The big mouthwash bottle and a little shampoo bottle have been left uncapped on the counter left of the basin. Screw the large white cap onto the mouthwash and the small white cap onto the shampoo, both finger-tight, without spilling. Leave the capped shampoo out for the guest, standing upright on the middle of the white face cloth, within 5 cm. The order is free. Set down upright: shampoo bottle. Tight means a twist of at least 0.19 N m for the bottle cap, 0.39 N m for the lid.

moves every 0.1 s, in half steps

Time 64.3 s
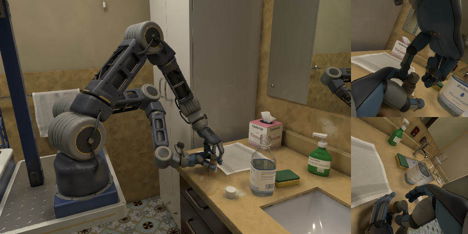C517 R535612472500600500573500432042t513512604i520567605m505567605r492534556e476501457 L538622471580521444443500418045t512489605i519432606m505432605r491466554e466566537

L485494506r500500501
L483494507
L485496506
L489496505
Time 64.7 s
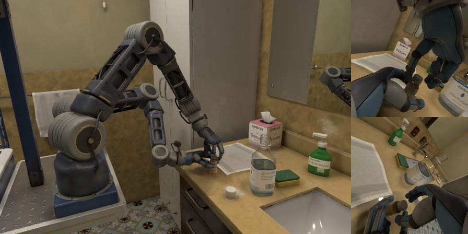C517 R535612472500600500573500432042t513512604i520567605m505567605r492534556e476501457 L536621473580521444443500418045t512490605i519432606m505432605r491466555e464565539

L493496503
hold
hold
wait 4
L500500500t500488500i501512500m500512500
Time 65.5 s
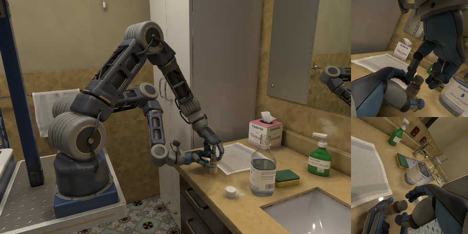C517 R535612472500600500573500432042t513512604i520567605m505567605r492534556e476501457 L535621473580521444443500418045t512490605i519432606m505432605r491466555e464565539

L501500502
L502500504t500488500i500513500m500512500
L500500504t500496500m500505500
Lt500496499i499503499m500501499
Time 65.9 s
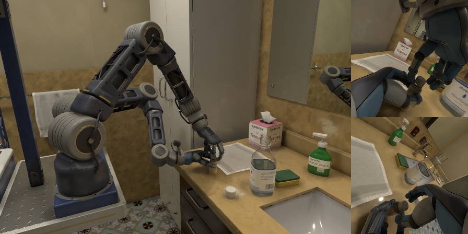C517 R535612472500600500573500432042t513512604i520567605m505567605r492534556e476501457 L535621474580521444443500418025t513481605i520444606m506443606r491466555e463565540

L500498500t501487496i499505497m500504497r500500498
Lt502479493i499509496m499508496
Lt501479493i499510497m499509497r500500498
Lt501479493i499512497m499510497r500500498
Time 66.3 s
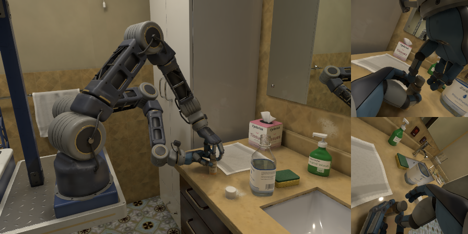C517 R535612472500600500573500432042t513512604i520567605m505567605r492534556e476501457 L535621474580521444443500418023t513479604i520444605m505443605r491466553e463565540

Lt501480494m500510497r500500498
Li498512497r500500498
Lr500500498
hold
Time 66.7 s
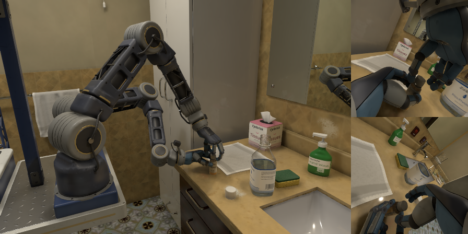C517 R535612472500600500573500432042t513512604i520567605m505567605r492534556e476501457 L535621474580521444443500418022t512479604i520444605m506443605r491466551e463565540

Lr500499498
hold
hold
Lr500499498
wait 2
Rt500490500i500510500m500510500
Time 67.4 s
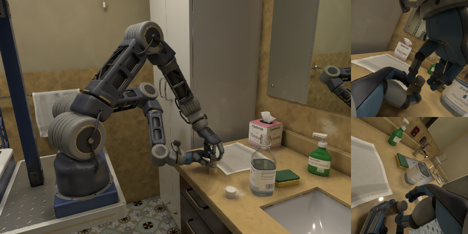C517 R535612472500600500573500432043t513512604i520567605m505567605r492534556e476501457 L535621474580521444443500418022t512479604i520444605m506443605r491464547e463564540

hold
hold
hold
hold
hold
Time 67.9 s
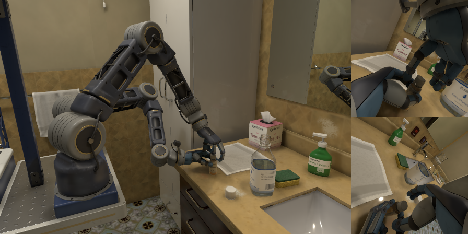C517 R535612472500600500573500432061t513502604i520576605m505576605r492534556e476501457 L535621474580521444443500418022t512479604i520444605m506443605r491464547e463564540

R498486496500498500500
R500466494500494500500
R502462488500484500500
R503476481500472500500
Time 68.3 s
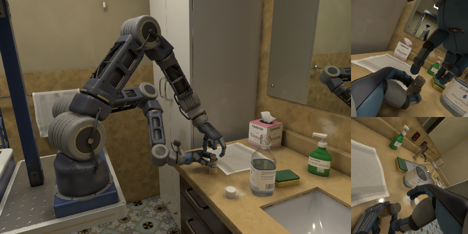C517 R536607470500600500579500439062t513502604i520576605m505576605r492534556e474497453 L535621474580521444443500418022t512479604i520444605m506443605r491464547e463564540

R505490474500466500500 L497496499
R506494472500462500500 L498492501
R508494471500462500500 L496482506
R506496472502462499500e487486490 L493470516500498500500
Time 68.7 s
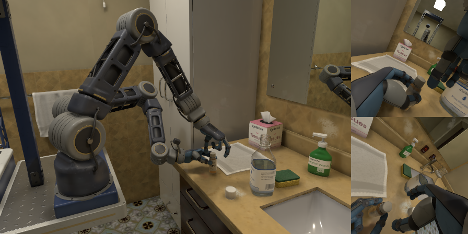C517 R538606464500600500593500463062t513502604i520576605m505576605r492534556e472493449 L535619475580521444443500418022t512479604i520444605m506443605r491464547e463563540

R507496474502462499500 L494464533498496501500
R505496474500462500500 L497464555498492501500
R506498472500462500500e511490469 L513470570499490503500
R506498472500462500500e528488446 L537484576499486503500
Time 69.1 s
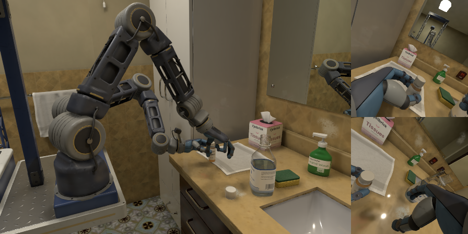C517 R539606459500600500600501491062t513502604i520576605m505576605r492534556e471490445 L537612488583522449448498414022t512479604i520444605m506443605r491464547e456554545

R506498472500462500500 L555492577497482503500
R507498474499462498500 L561494576497482503500
R507498474499462498500 L562496578497482503500
R507496474500462500500 L563498576497482503500
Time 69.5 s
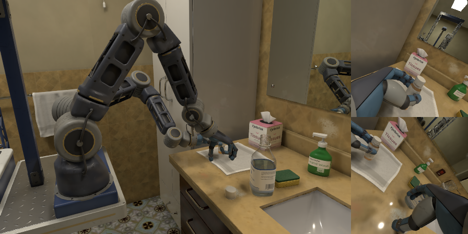C517 R541606453500600500598500519062t513502604i520576605m505576605r492534556e479488429 L551612506589523460460495408022t512479604i520444605m506443605r491464547e455551545

R507496474500460500500 L564506556499486503500
R506498472502460499500 L563520528498490501500
R506500472502462499500 L551530507498492501500
R506498472500462500500 L532530500
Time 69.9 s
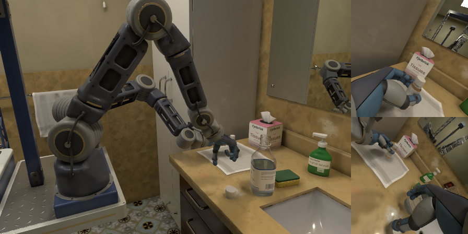C517 R542606447500600500588500547062t513502604i520576605m505576605r492534556e485489411 L563617512591523466467493406022t512479604i520444605m506443605r491464547e461555541

R507502474500462500500 L514522498
R508510471500462500500 L504516498
R508520471501462502500 L499508498
R506526472500462500500
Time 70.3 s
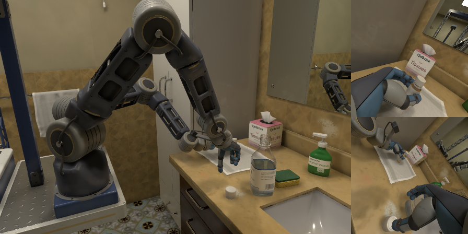C517 R544609442500600500571500570062t513502604i520576605m505576605r492534556e491495392 L565620512591523467467493406022t512479604i520444605m506443605r491464547e463559540

R506528472500462500500
R507528474500462500500
R505524476502466499500
R502520480502472499500 L499498498
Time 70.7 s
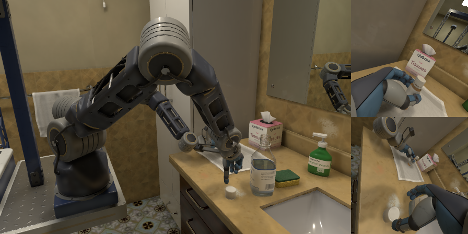C517 R545615436500600500550500586062t513502604i520576605m505576605r492534556e496508372 L565620512591523467467493406022t512479604i520444605m506443605r491464547e463559540

R503512486500482500500
R500504494
hold
L498498501
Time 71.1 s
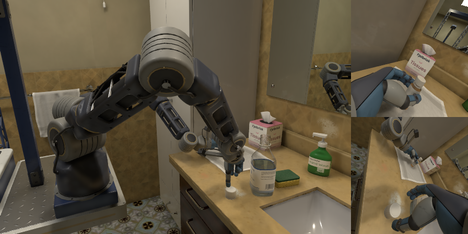C517 R546616435500600500545500589062t513502604i520576605m505576605r492534556e497513367 L565620511591523467467493406022t512479604i520444605m506443605r491464547e463559540

hold
hold
Lt503480494m499510496
hold
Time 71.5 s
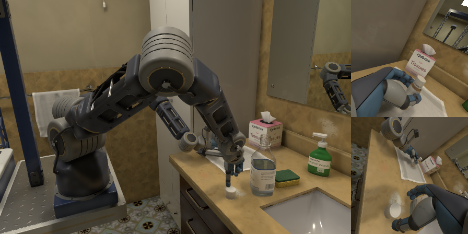C517 R546616435500600500546500589062t513502604i520576605m505576605r492534556e497513367 L565620512591523467467493406022t512479604i520444605m505443605r491464547e463559540

hold
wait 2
R498498501
hold
hold
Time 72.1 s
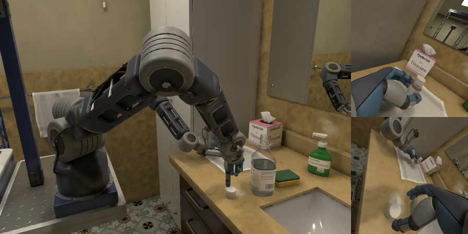C517 R546616435500600500546500589062t513502604i520576605m505576605r492534556e497513367 L565620512591523467467493406022t513479604i520444605m505443605r491464547e463559540

hold
L497502499
L497504499
Le502508499
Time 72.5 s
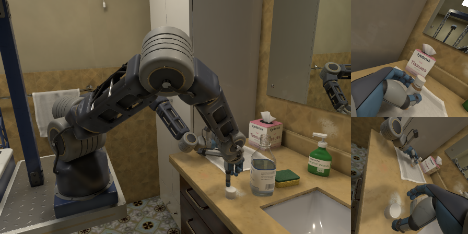C517 R546616435500600500546500589062t513502604i520576605m505576605r492534556e497513367 L565621512591523467467493406023t513479604i520444605m505443605r491464547e463559540

L499502498
hold
R498500501
hold
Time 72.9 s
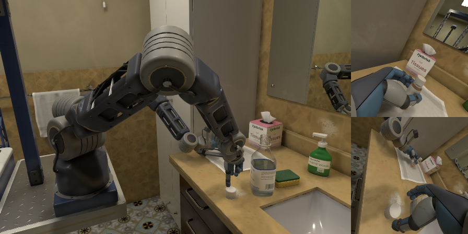C517 R546616435500600500546500589062t513502604i520576605m505576605r492534556e497513368 L565621512591523467467493406023t513479604i520444605m505444605r491464547e463560540

Rt500498500i499502500m500501500r500500501
Rt500494500i499506500m500504500r500499511 Lt500480494
Rt500490500i498510500m499509501r499511534
Rt500490499i498510499m498511500r498537544
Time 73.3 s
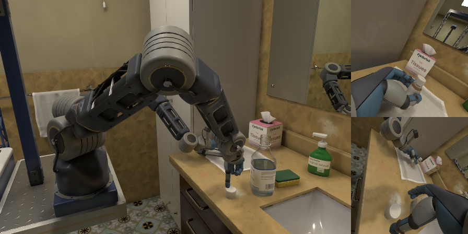C517 R546616435500600500546500589078t512494604i519585605m505583606r491536580e497513368 L565621512591523467467493406023t513479604i520444605m505443605r491464547e463560540

Rt500493499m498509500r498551534
Rr499544513
Rr500522500
Rr500511498
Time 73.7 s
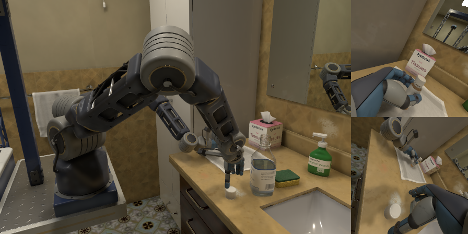C517 R546616435500600500546500589081t513490603i517587605m503589606r490586603e497513368 L565621512591523467467493406023t513479604i520444605m505443605r491464547e463560540

Rt500509501i500496500m500494499r500497499 Lt500485496i499508498m500507498
R497506499i500489500m500488499r500489500 Lt500495499i500503499m500503499
R497514499t500508501m500489500 Lt500501500i500499500m500499500
R498520501t500505500m500494500r500496500 Lt500503500i500497500m500497500
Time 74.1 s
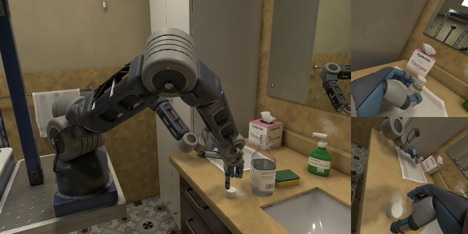C517 R546618435500600500546500589066t513499604i517575606m503578605r490577603e498514368 L565621512591523467467493406026t513481605i520443606m505442605r491464547e463560540

R498522501t500505500m500496500r500499500 Lt500504500i500495500m500495500
R497524499t500509500i500498500m500497500 Lt499516500i499483500m500483500r500501504
R497524499t500501500i500499500m500499500 L498496501t500514500i500485500m500486500
R498522501t500499500i500501500 L493496503t500510500r500501505
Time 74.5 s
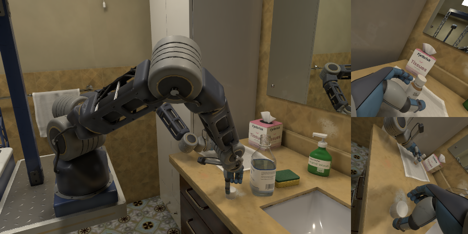C517 R546624435500600500546500589058t513504605i517574605m503576605r490577603e501517368 L565621512591523467467493406054t513494605i520428606m505428605r491465551e463560540

R498520501t500498500i500501500 L483496505t500503500r500501504
R498516501 L470494510r500501504
R499510498 L455490516
R499506498 L440476522
